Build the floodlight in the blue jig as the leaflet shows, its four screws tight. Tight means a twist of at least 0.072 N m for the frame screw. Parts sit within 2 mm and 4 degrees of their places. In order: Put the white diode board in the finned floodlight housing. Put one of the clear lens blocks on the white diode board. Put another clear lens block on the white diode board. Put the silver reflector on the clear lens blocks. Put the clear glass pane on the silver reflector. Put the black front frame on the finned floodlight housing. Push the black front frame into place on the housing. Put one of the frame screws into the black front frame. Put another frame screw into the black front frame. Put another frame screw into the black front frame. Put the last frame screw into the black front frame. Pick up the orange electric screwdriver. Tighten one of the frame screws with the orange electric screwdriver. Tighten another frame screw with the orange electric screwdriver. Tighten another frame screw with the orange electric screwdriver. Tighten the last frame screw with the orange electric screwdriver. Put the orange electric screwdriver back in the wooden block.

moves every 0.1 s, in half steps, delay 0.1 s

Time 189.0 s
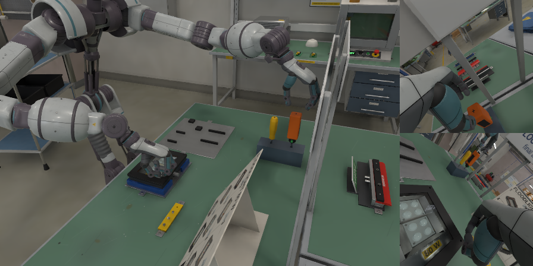C531 R456670455510598481599490504000t524551632i527572635m509556581e315588455 L589621501500600500409500541052t521478653i533406655m509406654e501578608

R495500496517478486500
R498500495515480485500
R498502495514482484500e491512505
R498502495514480484500
R497502497514478484500e490548517
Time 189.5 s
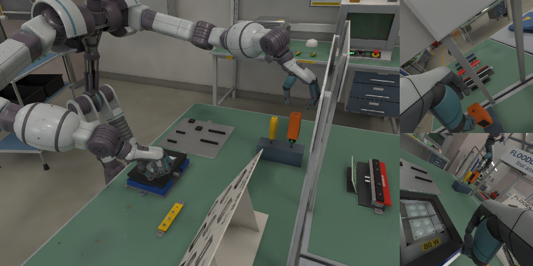C531 R456670454526597499595475521000t524551632i527572635m509556581e312585455 L589621501500600500409500541052t521478653i533406655m509406654e501578608

R500498496513480482500
R496502498513480482500
R498502499509484484500
R500500500507490490500
R500500500502494495500
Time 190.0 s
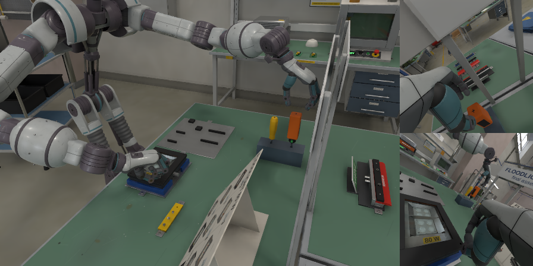C531 R456670454538591514585459534000t524551632i527572635m509556581e311597459 L589621501500600500409500541052t521478653i533406655m509406654e501578608

R500502500502496496500
hold
R500500500501498498500
R500500500501496498500
hold
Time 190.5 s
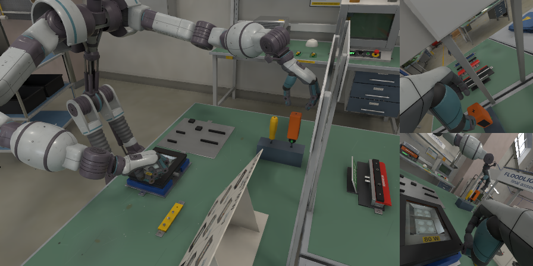C531 R456669454541589517582455536000t524551632i527572635m509556581e311600461 L589621501500600500409500541052t521478653i533406655m509406654e501578608

R501500498501498498500
R499500497502498496500
R498502499503498497500
R500502500502498496500
R500502500501498498500
